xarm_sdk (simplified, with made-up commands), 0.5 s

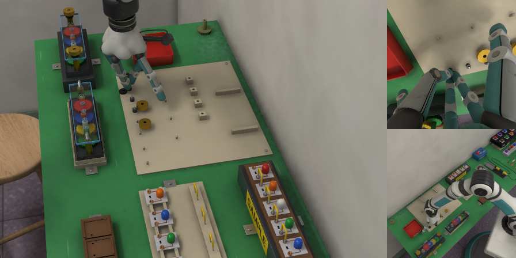R 560 138 29, 0 0 -100, -100 -1 0, 0, tips 0 -9 147, 102 -33 138, 7 3 150, -5 2 149, -107 -34 135. Base. Camera 64 -922 904, 41 63 -66, 85 -53 1
arm.set_servo_cartesian([559.8, 138.0, 29.1, -180.0, -0.3, -89.4])
arm.set_gripper_position(0)
arm.move_thumb(0.0, -9.1, 146.8)
arm.move_index(101.9, -33.1, 138.1)
arm.move_middle(7.0, 2.9, 150.1)
arm.move_ring(-5.1, 1.6, 149.2)
arm.move_little(-106.8, -34.4, 134.8)
base.move(0.0, 0.0, 0.0)

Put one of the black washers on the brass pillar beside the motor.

arm.set_servo_cartesian([564.0, 147.7, 47.2, -180.1, 0.2, -90.3])
arm.set_gripper_position(174)
arm.move_thumb(0.0, -25.5, 146.3)
arm.move_index(112.6, -36.6, 129.4)
arm.move_middle(16.9, 17.7, 147.1)
arm.move_ring(-14.5, 20.7, 146.9)
arm.move_little(-112.3, -36.4, 129.2)
